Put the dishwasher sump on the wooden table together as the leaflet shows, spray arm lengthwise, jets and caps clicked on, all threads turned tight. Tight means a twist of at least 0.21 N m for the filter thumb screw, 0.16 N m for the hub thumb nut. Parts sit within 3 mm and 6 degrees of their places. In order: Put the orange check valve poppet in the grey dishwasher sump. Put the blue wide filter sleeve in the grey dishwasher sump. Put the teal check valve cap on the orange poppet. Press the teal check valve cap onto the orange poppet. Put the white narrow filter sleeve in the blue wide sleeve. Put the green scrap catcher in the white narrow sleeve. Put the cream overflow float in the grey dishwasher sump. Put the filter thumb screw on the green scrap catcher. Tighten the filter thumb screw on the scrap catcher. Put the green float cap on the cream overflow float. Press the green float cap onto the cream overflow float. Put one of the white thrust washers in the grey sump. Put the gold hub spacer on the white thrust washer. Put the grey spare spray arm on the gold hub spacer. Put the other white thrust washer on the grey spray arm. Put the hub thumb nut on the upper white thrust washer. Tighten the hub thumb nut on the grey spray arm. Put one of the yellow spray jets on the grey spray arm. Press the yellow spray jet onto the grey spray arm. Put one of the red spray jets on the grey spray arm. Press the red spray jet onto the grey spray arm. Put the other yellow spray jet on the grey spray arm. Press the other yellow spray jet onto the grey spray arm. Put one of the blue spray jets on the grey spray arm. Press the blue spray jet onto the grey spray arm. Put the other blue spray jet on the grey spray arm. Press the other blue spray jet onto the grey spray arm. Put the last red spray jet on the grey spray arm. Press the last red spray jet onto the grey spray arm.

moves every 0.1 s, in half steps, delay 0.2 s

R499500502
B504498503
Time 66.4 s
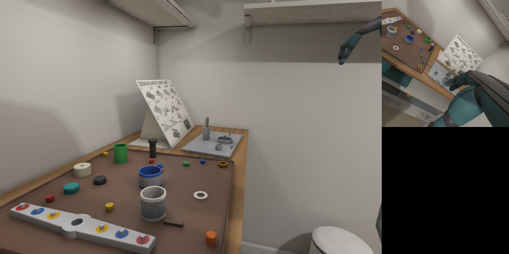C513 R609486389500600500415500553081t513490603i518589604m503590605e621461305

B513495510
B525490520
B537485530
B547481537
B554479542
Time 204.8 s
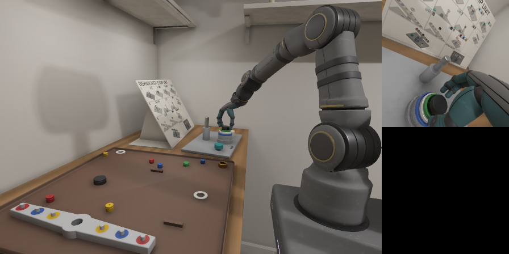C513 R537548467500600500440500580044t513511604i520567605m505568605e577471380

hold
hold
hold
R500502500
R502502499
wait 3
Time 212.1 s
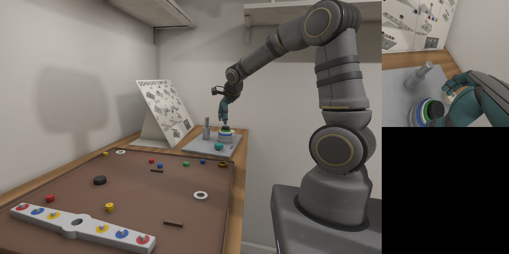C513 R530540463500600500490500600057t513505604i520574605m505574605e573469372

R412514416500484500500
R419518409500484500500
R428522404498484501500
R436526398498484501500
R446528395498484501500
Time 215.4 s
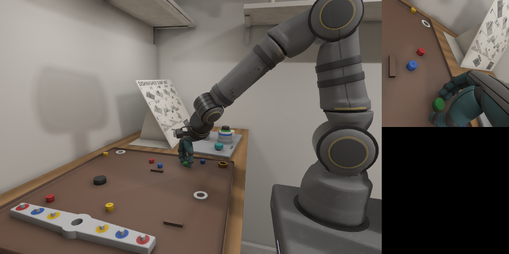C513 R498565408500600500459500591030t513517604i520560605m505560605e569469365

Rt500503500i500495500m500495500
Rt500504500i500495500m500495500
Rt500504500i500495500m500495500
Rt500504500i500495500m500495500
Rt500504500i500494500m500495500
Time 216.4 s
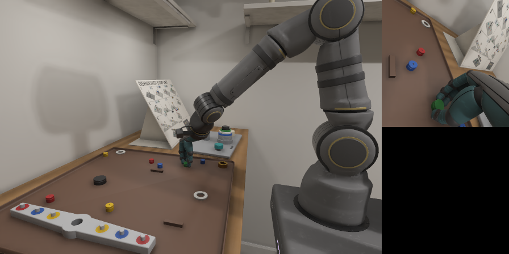C513 R498565408500600500459500591015t512522604i520550605m505549605e569469365

Rt501508498
R498494501m500496498
R498486501
R499474503
R503464505
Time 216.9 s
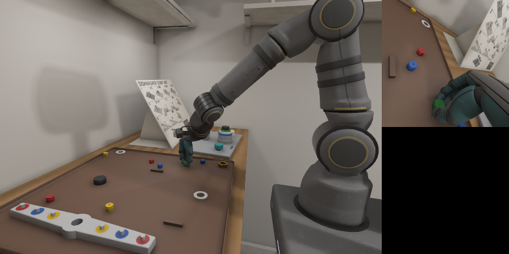C513 R497564408500600500459500591014t513523604i520550606m506549605e569469365

R511454521500502500500
R525448543500504500500
R540448572500506500500
R553450592500506500500
R559452605500506500500
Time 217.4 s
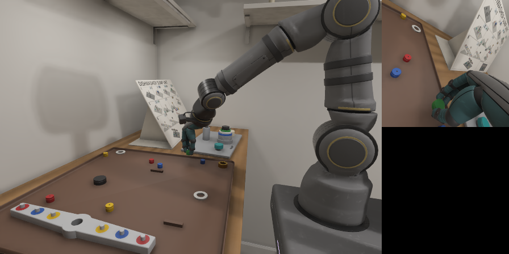C513 R501554415500600500460500592014t513523604i520550606m506549605e576468363

R561454608500506500500
R563458609500506500500
R563460609
R565462611502504499500
R565464611
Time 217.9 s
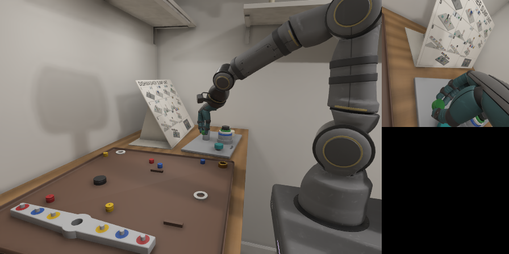C513 R515544439499600499465500594014t513523604i520550606m506549605e579468365

R566468612
R564472613502498499500
R565484615502496499500
R564498613e480518569
R565518611500494500500
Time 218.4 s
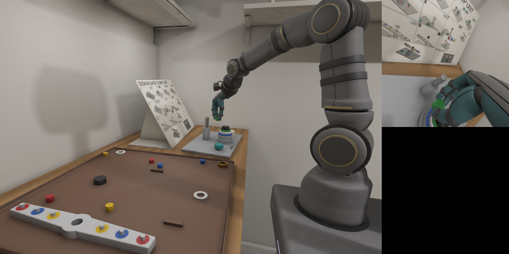C513 R530537465500600500465500594014t513523604i520550606m506549605e574469373

R563532609500494500500
R558546600500492500500
R550552587503492501500
R535552560503494501500
R520546535
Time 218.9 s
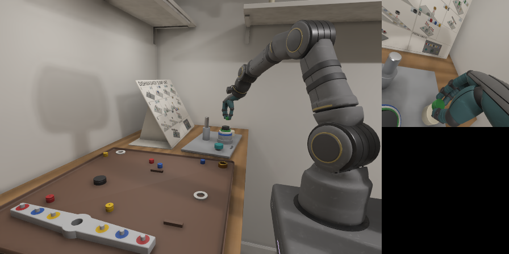C513 R544544489500600499460501592014t513523604i520550606m506549605e572477393

R507530515
hold
hold
Ri499495498m499497499
hold
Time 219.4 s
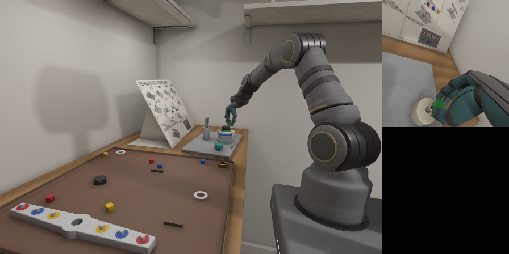C513 R547551494500600500459500591014t513523604i520550606m506549605e572480398

hold
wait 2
R499500498
hold
hold
R497498499
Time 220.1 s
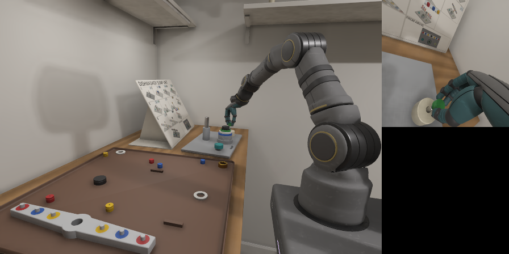C513 R547551494500600500459500591014t513523604i520549606m505549605e572480397

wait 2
R499502498499500503500
R499506498498500504500
R499508498498500504500
R499510498
R500510500
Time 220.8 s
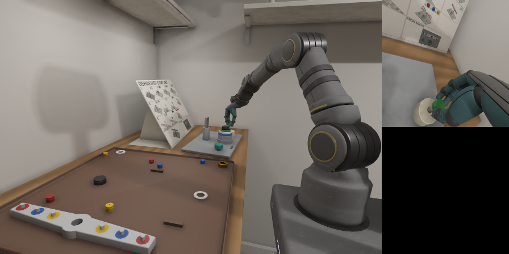C513 R546552493498600499459500591014t513523604i520549606m505549605e573480398

R500510500
R498510501
R497510499
hold
R500504500
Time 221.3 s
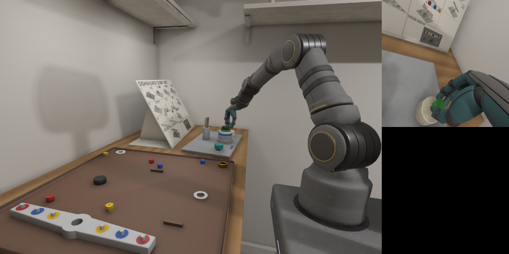C513 R546554493498600499459500591014t513523604i520549605m505549605e573481399

hold
hold
hold
Rt501506499i499496499m500498500
R497498499t500502500i500499500m500499500
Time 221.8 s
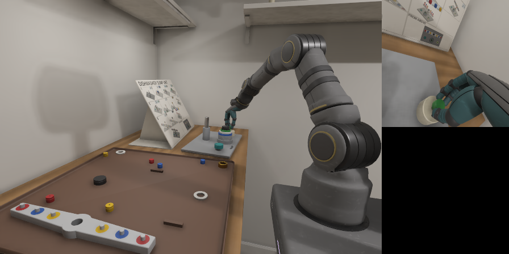C513 R546554493498600499459500591014t513523604i520549605m505549605e573481399

R497494499t500499500i500501500m500501500
R499490498t500499500i500501500
R499482498501500497500t500498500i500502500m500502500
R500476500502500496500t500498500i500503500m500503500
R498478501502500496500t500495500i500507500m500507500
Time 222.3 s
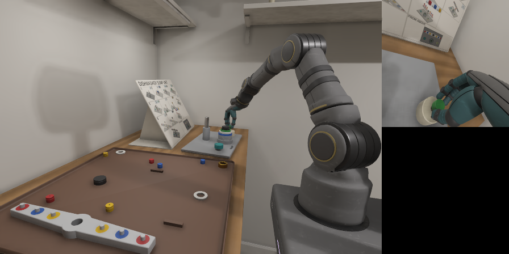C513 R546553493498600499459500591017t512521604i520551606m505551605e573480398

Rt500494500i500510500m500509500
R495496510t500497500
R491500520m500504500
R489502524
R488502522
